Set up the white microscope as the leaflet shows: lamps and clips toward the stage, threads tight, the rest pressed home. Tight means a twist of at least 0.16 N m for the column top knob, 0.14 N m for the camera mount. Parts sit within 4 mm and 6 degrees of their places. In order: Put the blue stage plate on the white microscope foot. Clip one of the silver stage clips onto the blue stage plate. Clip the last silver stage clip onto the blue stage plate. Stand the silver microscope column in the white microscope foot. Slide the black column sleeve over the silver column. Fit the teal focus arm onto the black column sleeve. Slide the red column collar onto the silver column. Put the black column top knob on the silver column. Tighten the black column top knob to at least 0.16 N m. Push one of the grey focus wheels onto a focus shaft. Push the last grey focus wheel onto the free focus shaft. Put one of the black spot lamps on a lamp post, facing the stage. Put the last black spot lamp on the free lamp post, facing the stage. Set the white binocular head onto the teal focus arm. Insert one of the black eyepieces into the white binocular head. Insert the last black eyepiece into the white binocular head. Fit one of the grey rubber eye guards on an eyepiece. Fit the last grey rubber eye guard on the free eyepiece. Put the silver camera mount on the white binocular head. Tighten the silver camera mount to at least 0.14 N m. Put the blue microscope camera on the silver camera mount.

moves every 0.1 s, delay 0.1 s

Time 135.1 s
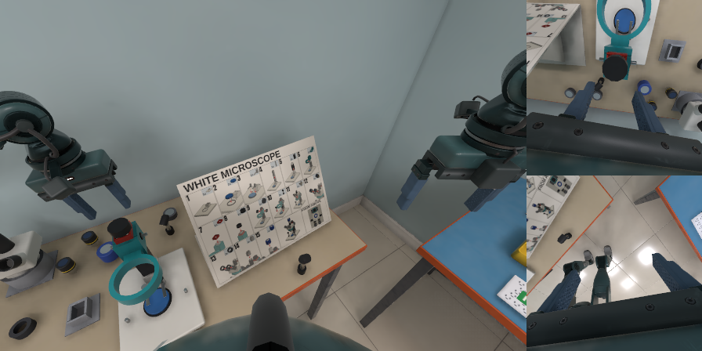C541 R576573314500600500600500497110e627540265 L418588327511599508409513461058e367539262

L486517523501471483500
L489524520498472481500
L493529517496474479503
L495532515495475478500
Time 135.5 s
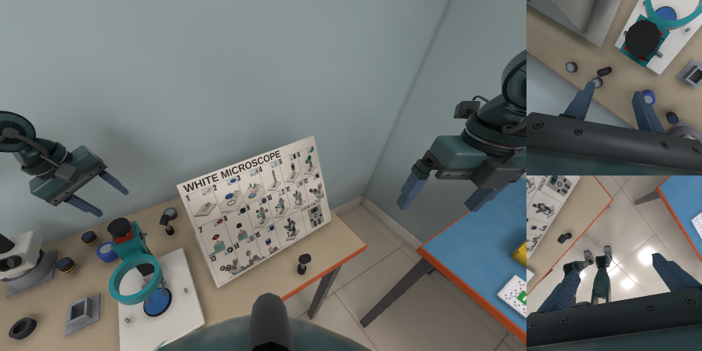C541 R576573314500600500600500497110e627540265 L412594337530594517439533428058e366541258

L496533514494476478500
L496533514494476478495
L495533515494475478500
L495533515494475478500
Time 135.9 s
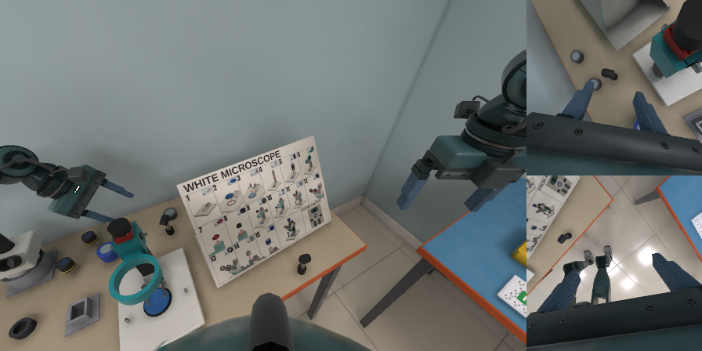C541 R576573314500600500600500497110e627540265 L410608344552582524481539410058e367545259

L495533515494475478500
L494533516494475478500e506517511
L493532516494475478500
L493531516494475478500
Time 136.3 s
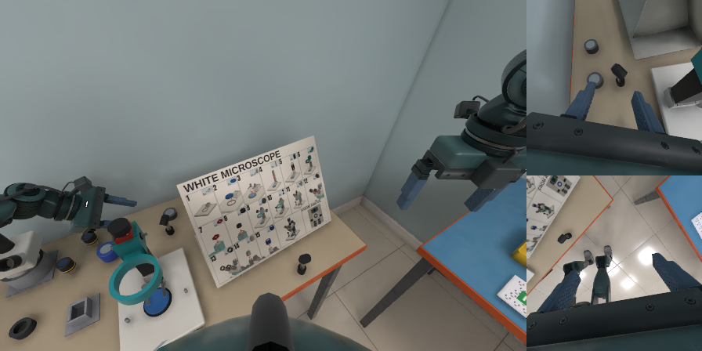C541 R576573314500600500600500497110e627540265 L408622351565565539527528408056e369552263

L493530515494477479500
L494527515495479482500
L500522515497485487500
L506517513499491493500
